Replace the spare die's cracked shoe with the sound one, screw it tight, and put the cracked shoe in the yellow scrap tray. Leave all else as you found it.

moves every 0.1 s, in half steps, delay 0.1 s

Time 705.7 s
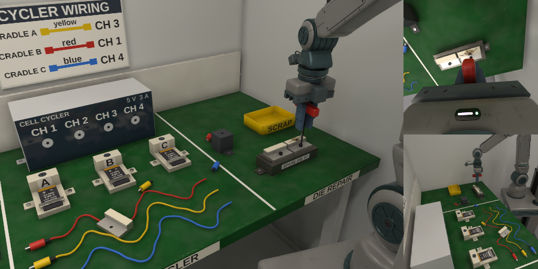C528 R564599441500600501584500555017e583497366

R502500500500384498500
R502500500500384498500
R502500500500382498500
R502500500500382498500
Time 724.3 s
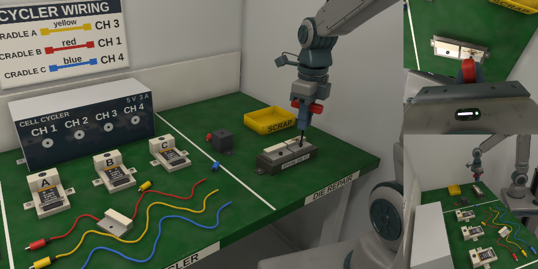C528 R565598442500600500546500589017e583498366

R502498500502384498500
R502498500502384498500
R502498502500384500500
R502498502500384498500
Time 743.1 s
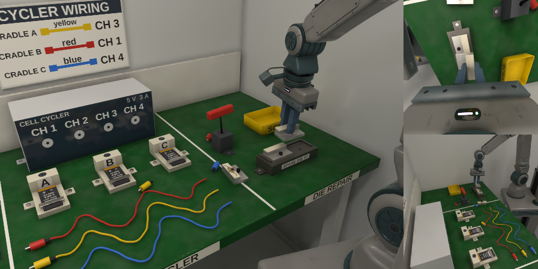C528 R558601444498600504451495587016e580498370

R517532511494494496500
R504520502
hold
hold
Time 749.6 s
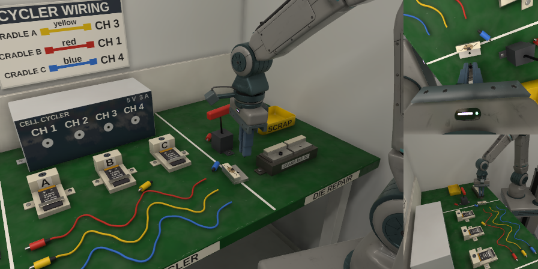C528 R529604427500600500483500598009e575498367

R597460542498592500500
R601470542500596500500
R601484542500598500500
R599494540498596500500
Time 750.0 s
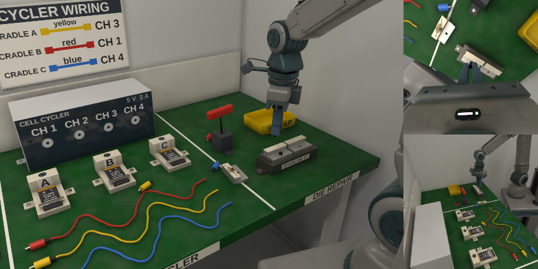C528 R551597436499600500552500585009e582497364

R581506535498578498500
R558518525500556498500
R531526513500532498500
R512528505500512500500
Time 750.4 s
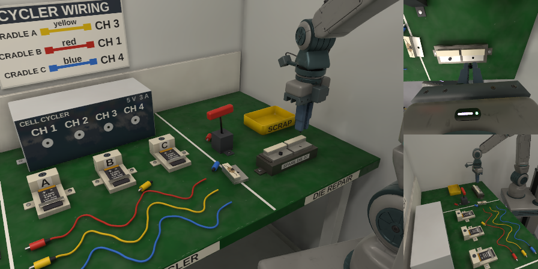C528 R564601441500600500584500554009e581498367

R502518502
hold
hold
hold
hold
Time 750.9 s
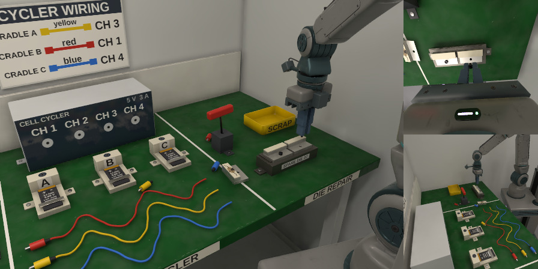C528 R564603441500600500584500554009e581498368

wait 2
R500518500
R502534502
R502530502
R502518500
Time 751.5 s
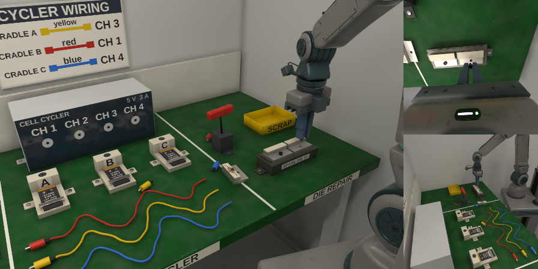C528 R565607442500600500584501554009e579498371

R500512500
R500508500
R500504500
R500504500
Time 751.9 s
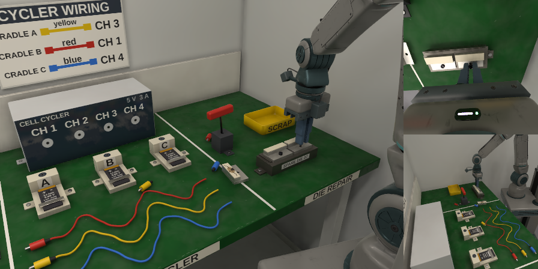C528 R565610442500600500584500554009e578499372

R500504500
R500506500
R500508500
R500508500
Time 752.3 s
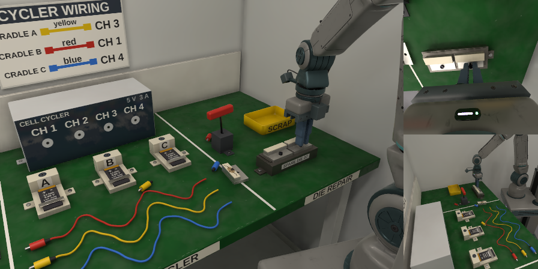C528 R565611442500600500584500554009e578499372

R500504500
R502502502
hold
hold
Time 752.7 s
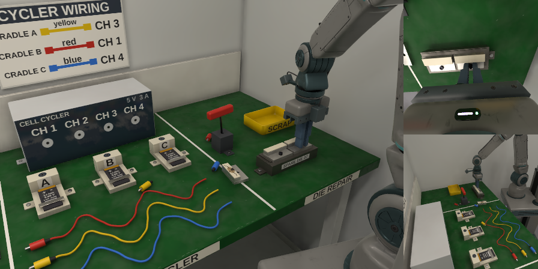C528 R564612441500600500584501554009e578499373

hold
R502500502500500498513
hold
hold
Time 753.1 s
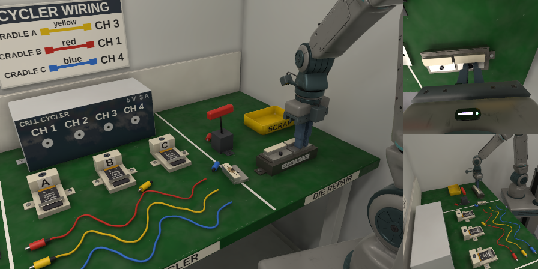C528 R565612442500600500584500554022e578499373

hold
hold
hold
R500482500500500500522
R498464500
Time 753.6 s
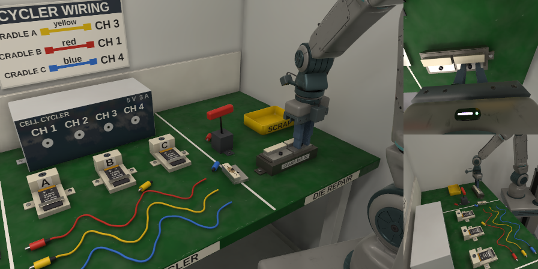C528 R565612442500600500584500554027e578499373

R486456503502488500500
R467454507500472500500
R445448516500452500500
R426444522500434500500
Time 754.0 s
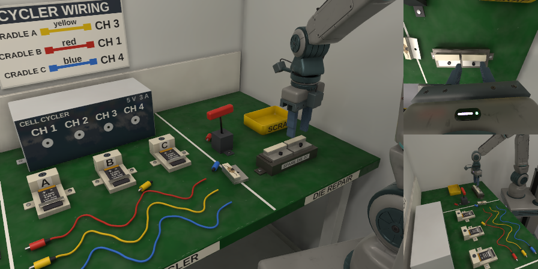C528 R558600444500600500572500570044e579498369

R412446525500422500500
R406448526500416500500
R403452528500414500500
R401456528500414500500
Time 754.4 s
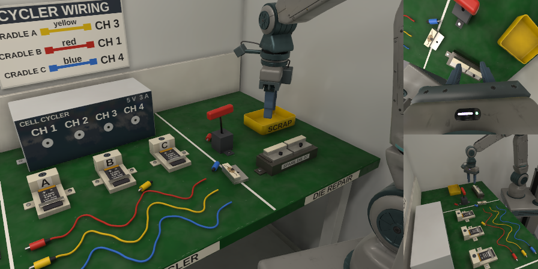C528 R541590449500600500526500597044e575499373

R401462528500416500500
R408468526500418500500
R422482522500430502500
R442496517502448502500e468516525
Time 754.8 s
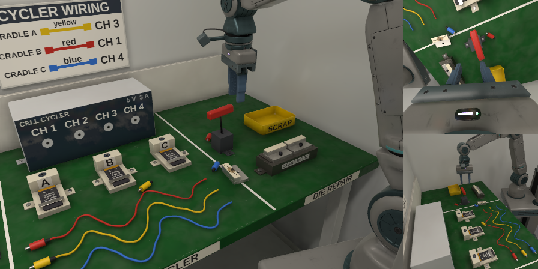C528 R518582455500600500459501591044e565504383

R467512511502470500500
R486520503500486500500
R498516502
hold
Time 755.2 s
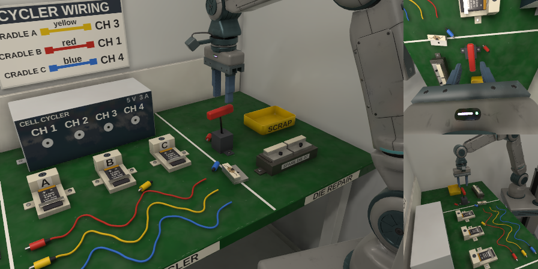C528 R513585457500600500446500584044e561505386

hold
hold
hold
R496534498504500494500
R492568495509500489500
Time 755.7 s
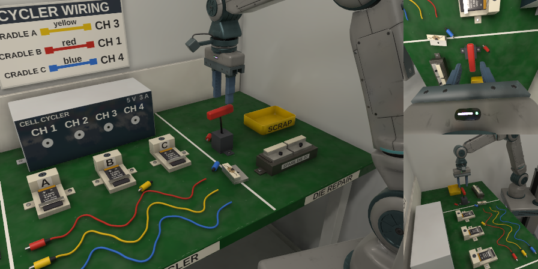C528 R513588457502600501446500584044e561506386

R494580498
R502574502
R506562504
R502548502
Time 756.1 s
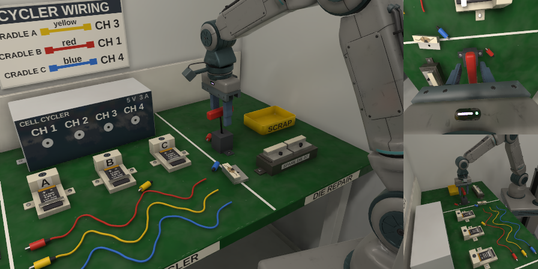C528 R513602457505600504446500584044e557508388

R502530500
R502514502500500500460
R502504500500500500460
R500502500500500500460
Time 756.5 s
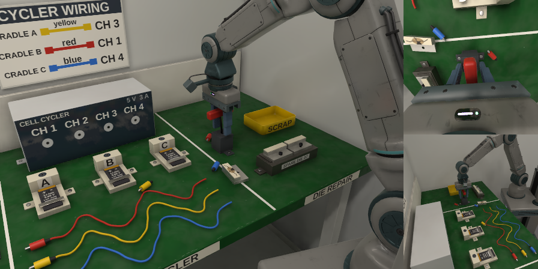C528 R513608457505600504446500584017e556509391

R500500500500500500483
R500500500
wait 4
R500474498
R498448498
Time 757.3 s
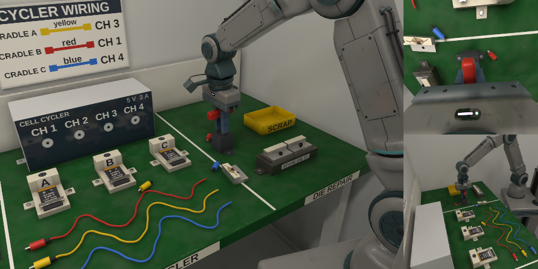C528 R513608457505600503446500584017e556509390

R496428496
R498426496500498500500
R517436493500492500500
R541452487498484500500
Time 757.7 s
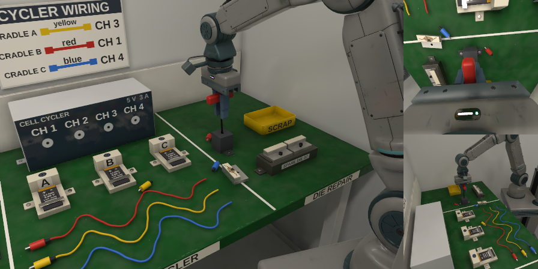C528 R513593456505600504445500583017e561505385

R574462480498472502500
R601468472496462502500
R615474469496458502500
R619482470496456502500
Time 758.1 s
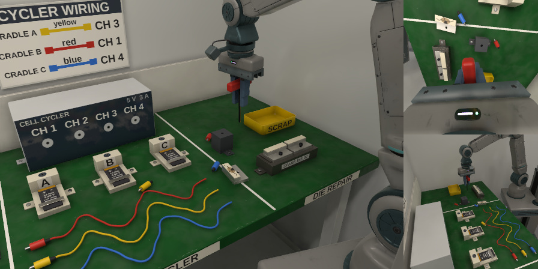C528 R531585451503600503427500569017e573500375

R621490468496454502500
R619498470498454502500
R600508474498460502500
R578518480498470500500
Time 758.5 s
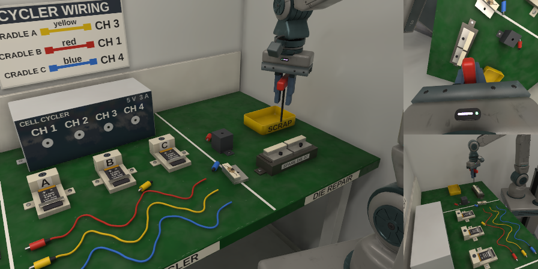C528 R556583444500600501409499541017e583497363

R545526490498482500500
R518530495
R504520500
hold
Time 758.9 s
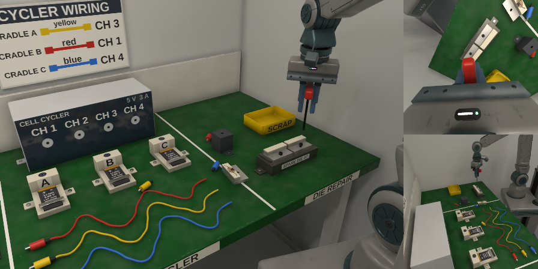C528 R565588442500600500405500530017e584497362

hold
hold
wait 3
R498518500500498500500
R496534500
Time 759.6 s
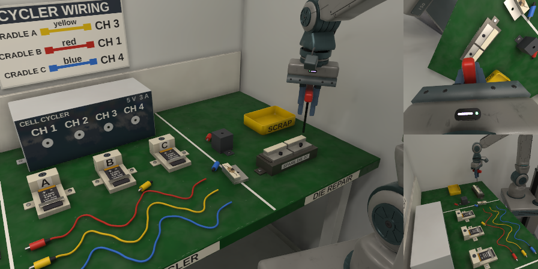C528 R565589442500600500405500530017e584497363

R496534500500498500500
R498522500
R500514500
hold
